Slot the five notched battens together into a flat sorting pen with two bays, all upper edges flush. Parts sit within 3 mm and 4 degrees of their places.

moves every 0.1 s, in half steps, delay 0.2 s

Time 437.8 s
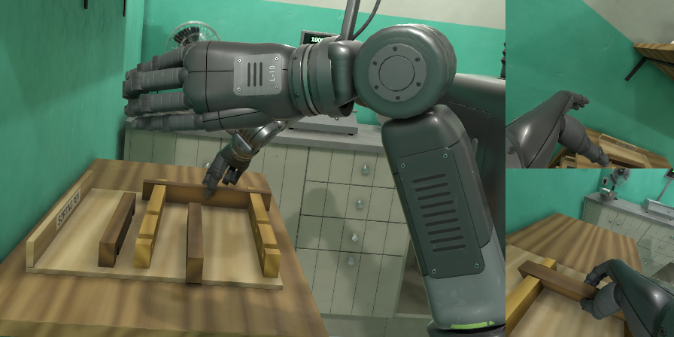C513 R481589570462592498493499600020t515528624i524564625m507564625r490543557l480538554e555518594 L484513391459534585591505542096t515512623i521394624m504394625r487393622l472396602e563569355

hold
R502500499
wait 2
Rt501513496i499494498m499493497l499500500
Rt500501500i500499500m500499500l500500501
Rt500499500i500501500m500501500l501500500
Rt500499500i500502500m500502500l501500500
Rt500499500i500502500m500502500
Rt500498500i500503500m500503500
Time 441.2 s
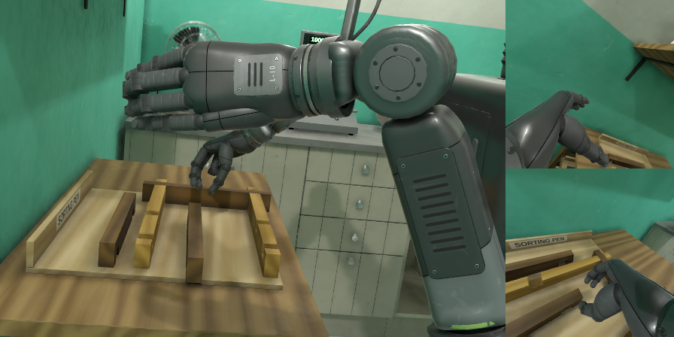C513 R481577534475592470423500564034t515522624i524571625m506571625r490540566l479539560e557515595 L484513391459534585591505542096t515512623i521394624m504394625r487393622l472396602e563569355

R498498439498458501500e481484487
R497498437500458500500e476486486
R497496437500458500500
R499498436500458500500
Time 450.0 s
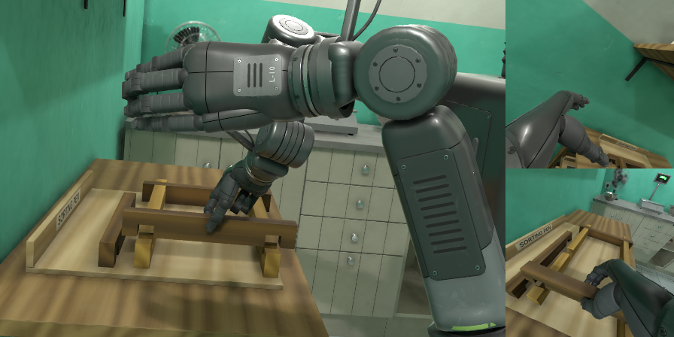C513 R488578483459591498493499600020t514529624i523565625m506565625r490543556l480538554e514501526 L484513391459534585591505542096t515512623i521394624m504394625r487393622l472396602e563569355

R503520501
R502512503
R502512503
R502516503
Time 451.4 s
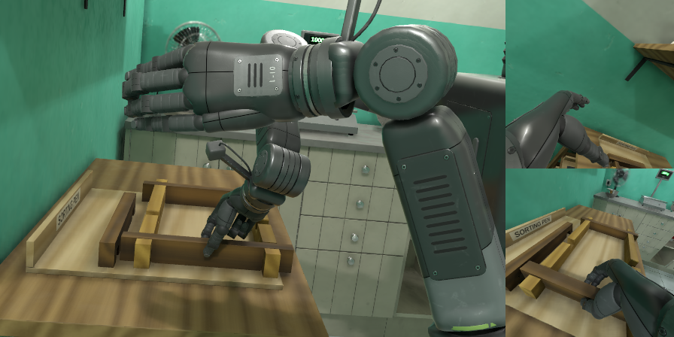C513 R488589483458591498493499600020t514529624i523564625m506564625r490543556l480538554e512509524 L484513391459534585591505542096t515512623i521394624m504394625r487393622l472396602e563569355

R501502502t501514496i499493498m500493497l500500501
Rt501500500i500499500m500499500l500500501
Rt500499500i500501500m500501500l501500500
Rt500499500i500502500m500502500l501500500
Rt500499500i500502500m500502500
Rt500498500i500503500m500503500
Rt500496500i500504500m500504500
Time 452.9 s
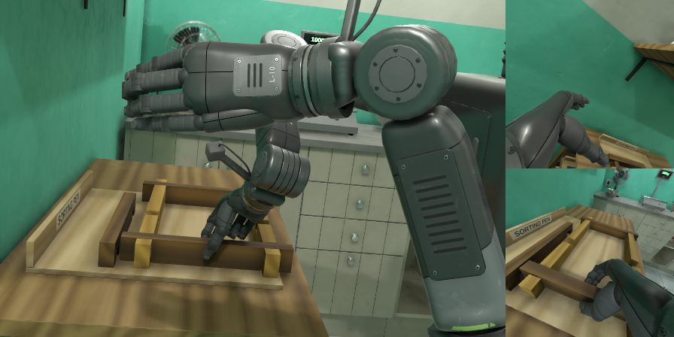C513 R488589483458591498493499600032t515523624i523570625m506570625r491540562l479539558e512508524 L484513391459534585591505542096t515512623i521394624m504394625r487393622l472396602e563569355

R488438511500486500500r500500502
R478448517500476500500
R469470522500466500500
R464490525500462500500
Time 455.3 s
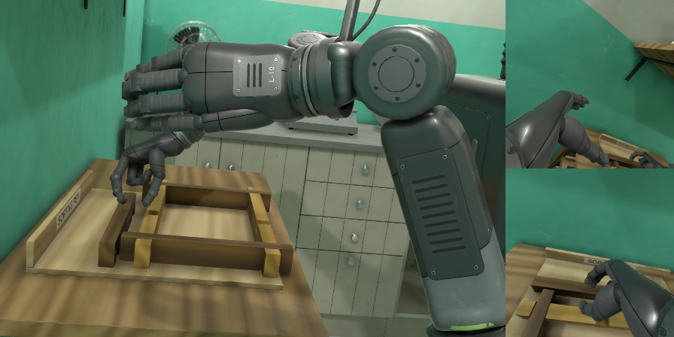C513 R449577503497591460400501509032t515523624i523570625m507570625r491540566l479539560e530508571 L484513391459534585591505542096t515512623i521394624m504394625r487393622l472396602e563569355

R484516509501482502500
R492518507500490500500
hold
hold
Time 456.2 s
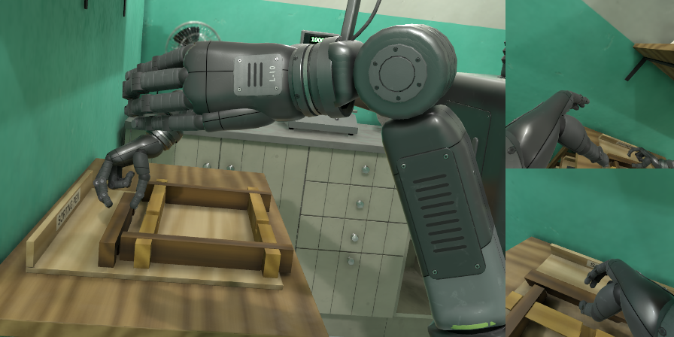C513 R444581506504591460400501492032t515523624i523570625m507570625r491540566l479539560e528513571 L484513391459534585591505542096t515512623i521394624m504394625r487393622l472396602e563569355

R503540501
R502534499
R502518499
R503508501501500502500
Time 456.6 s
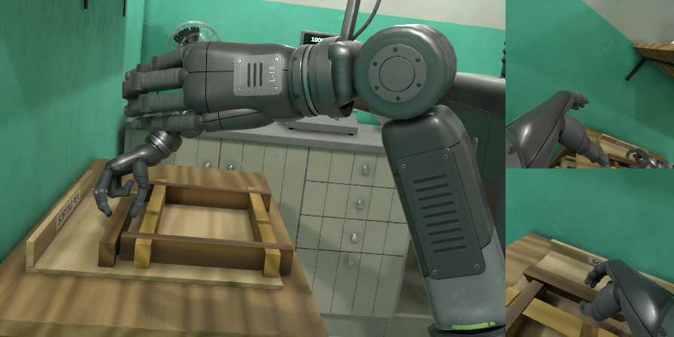C513 R444586506504591460400501491032t515523624i523570625m507570625r491540566l479539560e527516570 L484513391459534585591505542096t515512623i521394624m504394625r487393622l472396602e563569355

hold
hold
hold
Rt500505500i500495500m500495500
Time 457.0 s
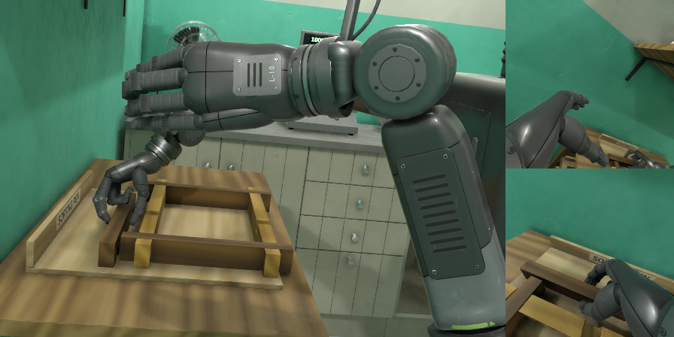C513 R444589506504592460400500491032t515523624i523570625m507570625r491540566l479539560e527517570 L484513391459534585591505542096t515512623i521394624m504394625r487393622l472396602e563569355

hold
Rt500505500i500495500m500494500
Rt500505500i500494500m500494500
Rt501504499i500497499m500498499
Rt502515496i499494498m499494497r499501498l500500498
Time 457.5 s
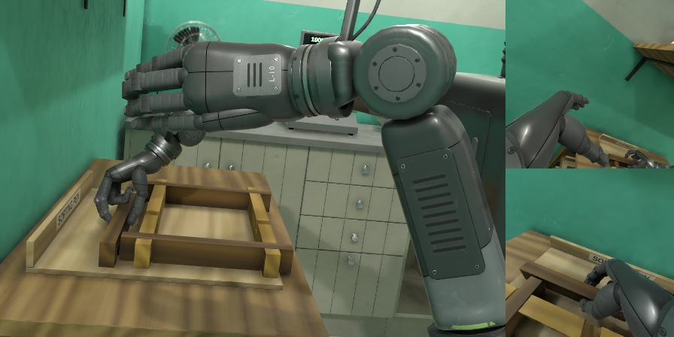C513 R444589506504592460400500491024t515527625i523565626m507565626r491540566l479539560e527517570 L484513391459534585591505542096t515512623i521394624m504394625r487393622l472396602e563569355

Rt503525491i499490496m499490495r500500497l501500497
Rt503527490i498487496m499488495
R502488499t503527490i498486495m499487494r500500497l501501497
R502472499r500500497
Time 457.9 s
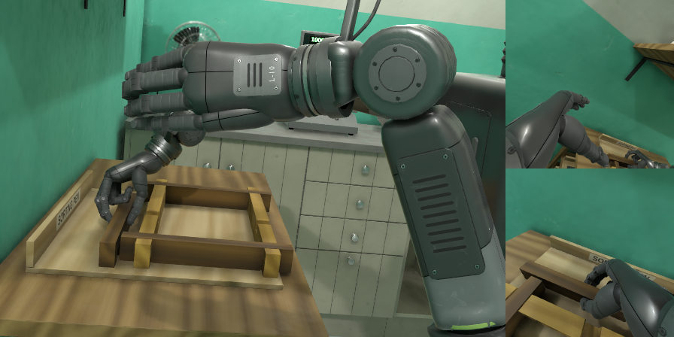C513 R444589506504592460400500491021t515529624i524565625m506565625r490540563l479539557e527517570 L484513391459534585591505542096t515512623i521394624m504394625r487393622l472396602e563569355

R502448499498500501500l500500498e508474507
R503428501m500487495r500500497l500500498
R514422504500508500500
R534434508500520500500r500501497l500501498e527458524
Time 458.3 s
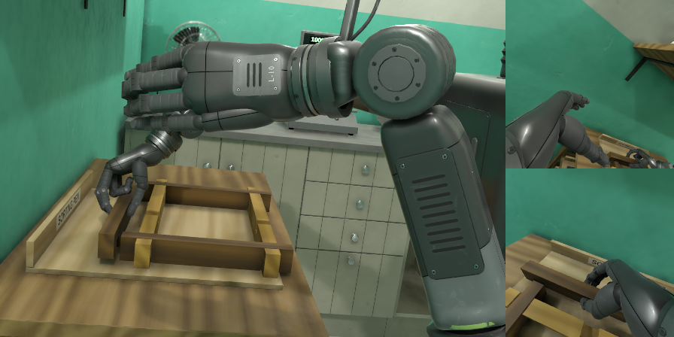C513 R444582506503591459400500491020t515529624i523564625m506564625r490540560l479540554e528513571 L484514391459534585591505542096t515512623i521394624m504394625r487393622l472396602e563569355

R553460512500532500500e535470533
R561482514500536500500
R560494512499540498500t502526491r499501499l500501499
R557496512499540498500
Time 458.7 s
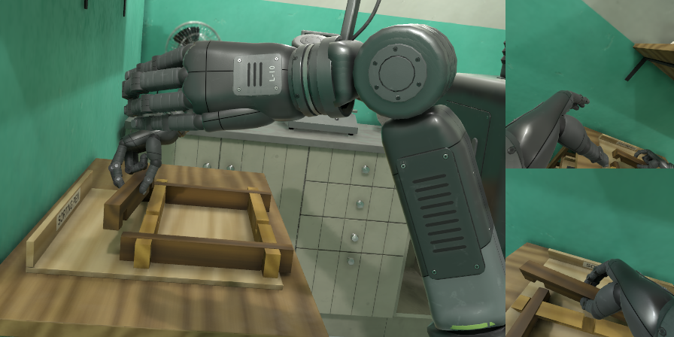C513 R452573508496592460400500509020t515529624i523564625m507564625r491541557l479540552e534507576 L484513391459534585591505542096t515512623i521394624m504394625r487393622l472396602e563569355

R556498510500540500500
R554496511500540500500r500502499l500501499
R553496509500540500500
R549496509499540498500e502492499
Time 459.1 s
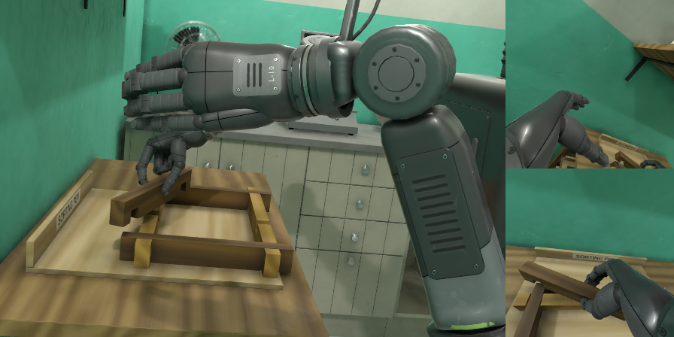C513 R462573510486591462406500535020t514529624i523564625m507564625r490542556l478542551e538507580 L484513391459534585591505542096t515512623i521394624m504394625r487393622l472396602e563569355

R548498508499540498500
R546500508500540500500
R543496508500540500500
R542498506500540500500
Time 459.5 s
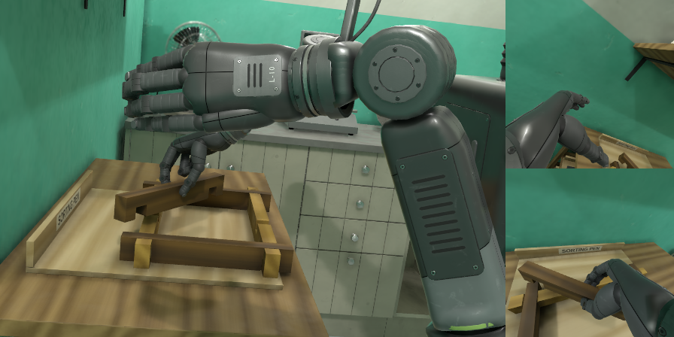C513 R471572512476591467419500558020t514529624i523564625m507564625r490543556l478542551e538506580 L484513391459534585591505542096t515512623i521394624m504394625r487393622l472396602e562569355

R540498505502540499500
R538500506502540499500
R532498505499540498500
R532498505499540498500
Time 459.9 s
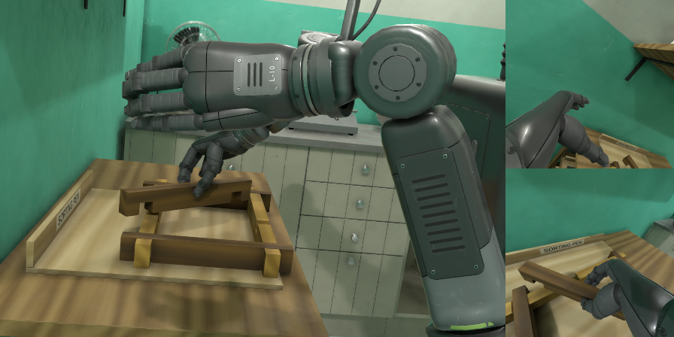C513 R478572513468591475437499578020t514529624i523564625m507564625r490543556l478542551e534505576 L484513391459534585591505542096t515512623i521394624m504394625r487393622l472396602e562569355

R529498502500540500500
R527498503500540500500e473486460
R522498502500540500500e473482456
R518498504500540500500
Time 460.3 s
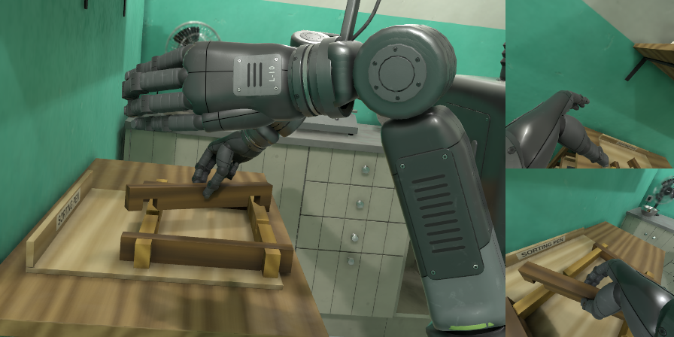C513 R483573514462591484460500592020t514529624i523564625m507564625r490543556l478542551e529505570 L484513391459534585591505542096t515512623i521394624m504394625r487393622l472396602e562569355

R514500501502538499500
R512504500499534498500t504526490i499487496
R507510501499526498500
R505518502500516500500
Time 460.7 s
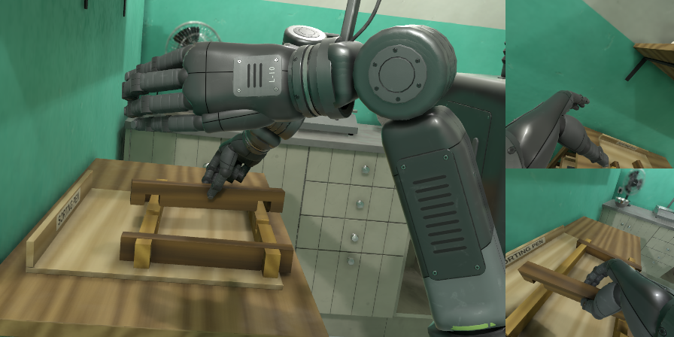C513 R485573515460591494485500599020t514529624i523564625m507564625r490543556l478542551e525504563 L484514391459534585591505542096t515512623i521394624m504394625r487393622l472396602e563569355

R503518501500508500500
R503510501
hold
hold
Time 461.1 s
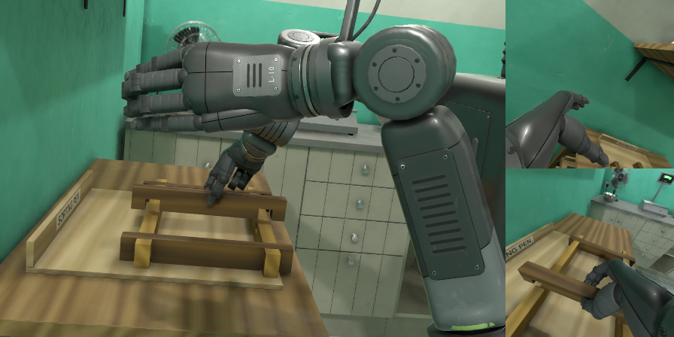C513 R486576515460591497493500600020t515529624i524564625m507565625r490543556l478542551e523506560 L484513391459534585591505542096t515512623i521394624m504394625r487393622l472396602e563569355

Rm499486494l501498502
hold
hold
Rl501498502
hold
Rl502498502
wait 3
R502500503500502500500
R502508503500504500500
R502524503502504499500
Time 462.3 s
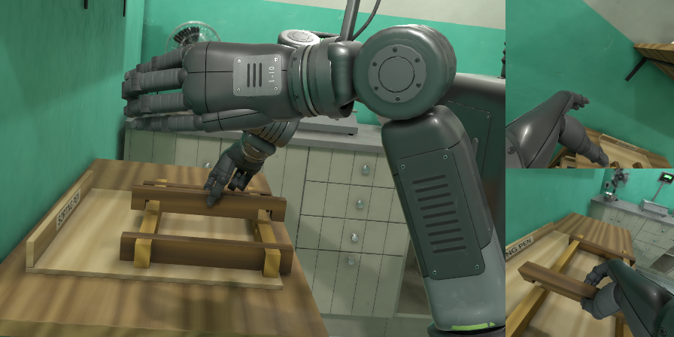C513 R486576515460591497492500600020t515529624i524564625m507564625r490543556l480538554e523506560 L484513391459534585591505542096t515512623i521394624m504394625r487393622l472396602e563569355

R503538501
R503536501
R503522501
R501512502
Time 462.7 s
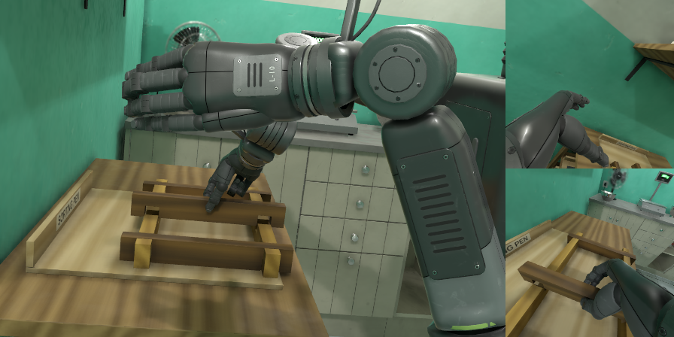C513 R486582515460592499494499600020t515529624i524564625m507564625r490543556l480538554e521510559 L484513391459534585591505542096t515512623i521394624m504394625r487393622l472396602e563569355

R503512501
R503516501
R503518501
R501516502
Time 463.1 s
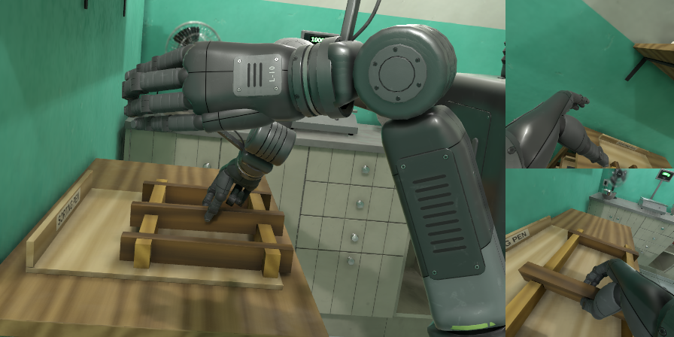C513 R486585515460592498494499600020t515529624i524564625m507564625r490543556l480538554e521511559 L484513391459534585591505542096t515512623i521394624m504394625r487393622l472396602e563569355

R501512502
R504508503
R503504501
hold
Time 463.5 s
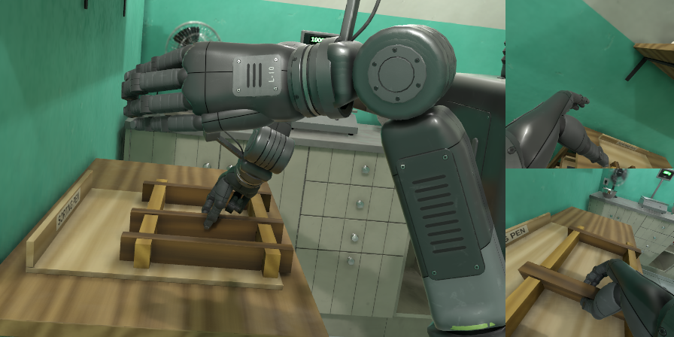C513 R486589515460592499494499600020t515529624i524564625m507564625r490543556l480538554e520513558 L484513391459534585591505542096t515512623i521394624m504394625r487393622l472396602e563569355

hold
R501500502t501513496i499493498m499493497l499500500
Rt499500500i500499500m500499500l500500501
Rt500499500i500501500m500501500l501500500
Rt500499500i500502500m500502500l501500500
Rt500499500i500503500m500502500
Rt500498500i500503500m500503500
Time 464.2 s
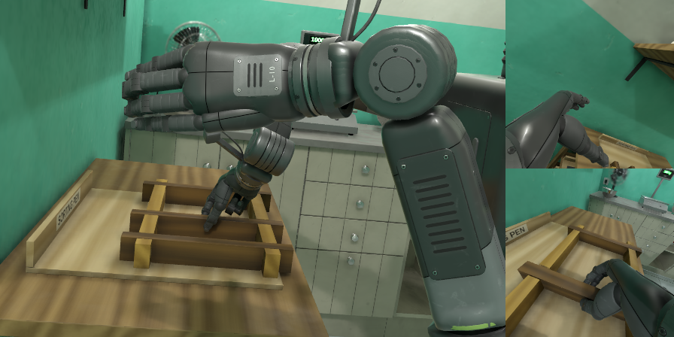C513 R486589515460592498494499600024t515527624i524565625m507566626r490543556l480538555e520513558 L484513391459534585591505542096t515512623i521394624m504394625r487393622l472396602e563569355

Rt500493500i500507500m500507500r500498503l500500501
Rt500494500r500499503l500500502
Rr500498507l500501504
Ri499501500
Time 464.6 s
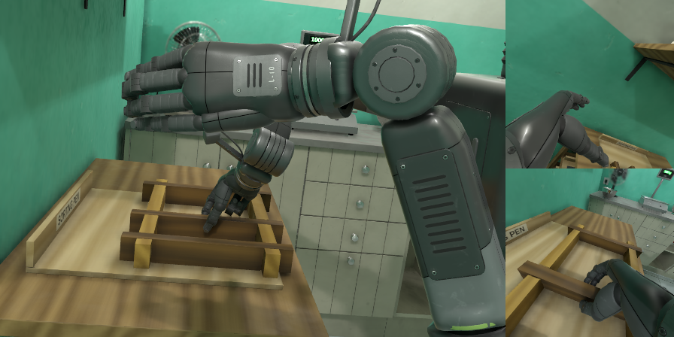C513 R486589515460592498494499600036t515521624i524572625m507572626r490542558l479538556e520513558 L484513391459534585591505542096t515512623i521394624m504394625r487393622l472396602e563569355

R503496501m499500500r500500504
R503494501r500500502
R503482501r500500502l500500501
R503462501
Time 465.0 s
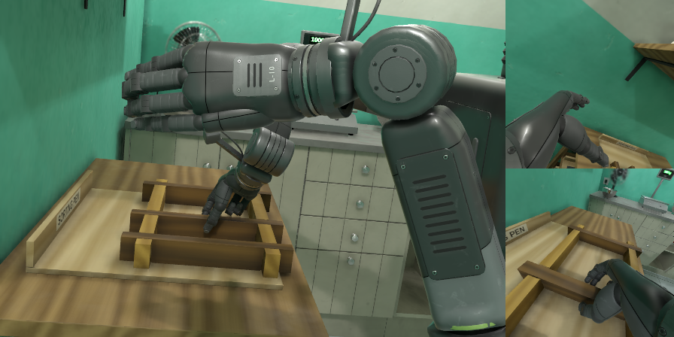C513 R486589515460592498494499600039t515520624i523573625m506573626r490541564l479539559e520513558 L484513391459534585591505542096t515512623i521394624m504394625r487393622l472396602e563569355

R506440506498498501500
R511422515498492501500r500499501e529448534
R519412530500482500500
R530408545500470500500
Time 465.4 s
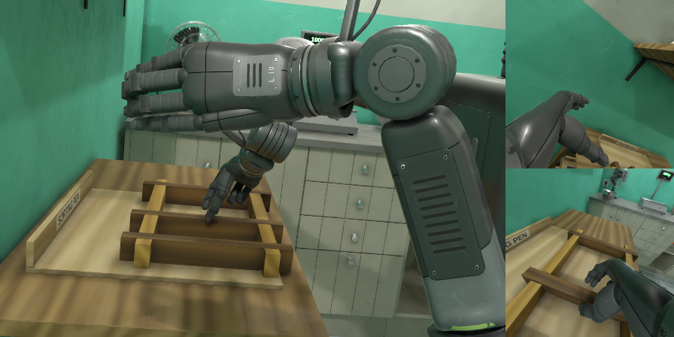C513 R486579516460592497492500600039t515520624i523573625m506573626r490541565l479539560e523508561 L484514391459534585591505542096t515512623i521394624m504394625r487393622l472396602e563569355

R537408557500464500500
R539410561500462500500
R535418558501464502500
R533428550500466500500
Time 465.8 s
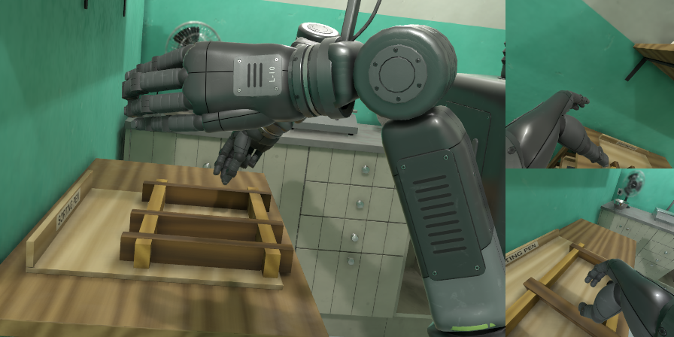C513 R492562525462592488471500596039t515520624i523573625m506573626r490540566l479539560e538500578 L484513391459534585591505542096t515512623i521394624m504394625r487393622l472396602e563569355

R526444538500474500500
R517458527500480500500
R510474517502488499500
hold
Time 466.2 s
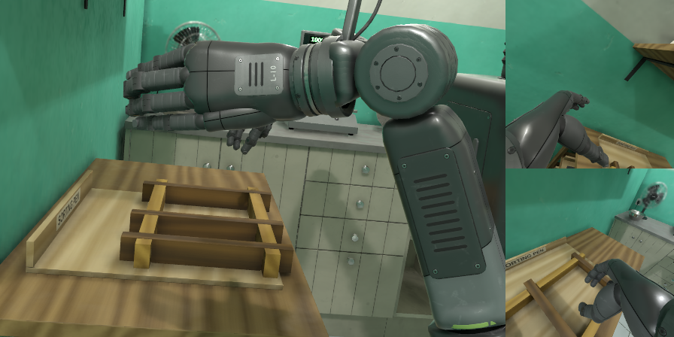C513 R498551533464591481454500589039t515520624i523573625m506573626r490540566l479539560e555502592 L484513391459534585591505542096t515512623i521394624m504394625r487393622l472396602e563569355

R501496502
hold
hold
hold
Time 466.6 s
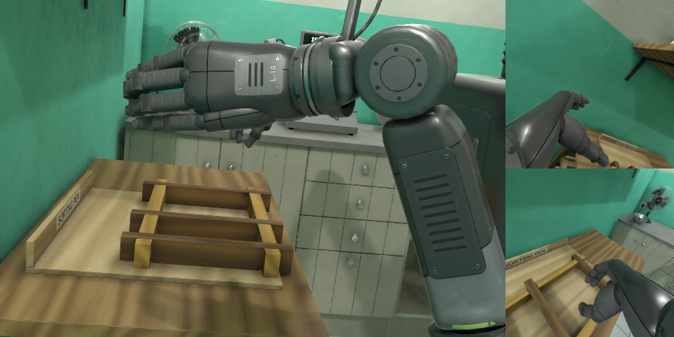C513 R498549534465592481451500587039t515520624i523573625m506573626r490540566l479539560e558503593 L484513391459534585591505542096t515512623i521394624m504394625r487393622l472396602e563569355

hold
hold
hold
hold
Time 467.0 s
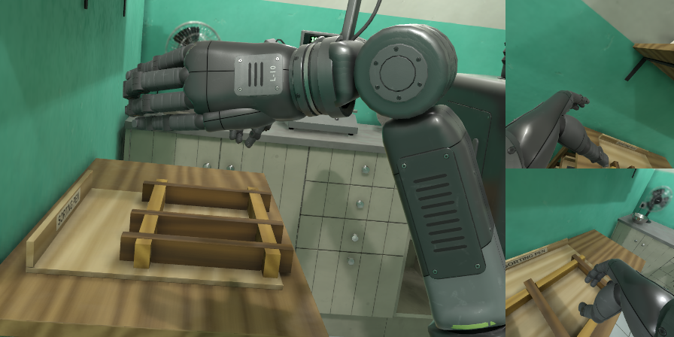C513 R498549534465592481452500588039t515520624i523573625m506573626r490540566l479539560e558503593 L484513391459534585591505542096t515512623i521394624m504394625r487393622l472396602e563569355

hold
hold
hold
hold
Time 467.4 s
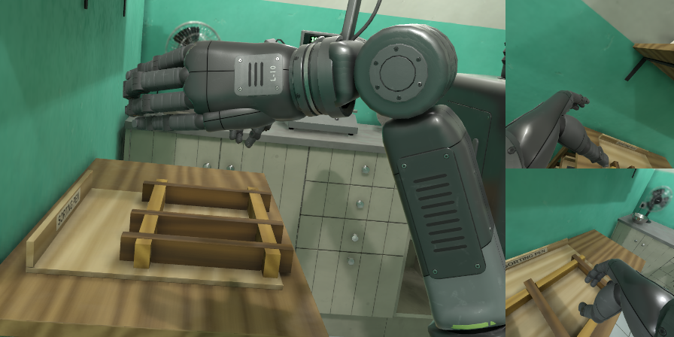C513 R498549534465592481452500588039t515520624i523573625m506573626r490540566l479539560e558503593 L484513391459534585591505542096t515512623i521394624m504394625r487393622l472396602e563569355

done
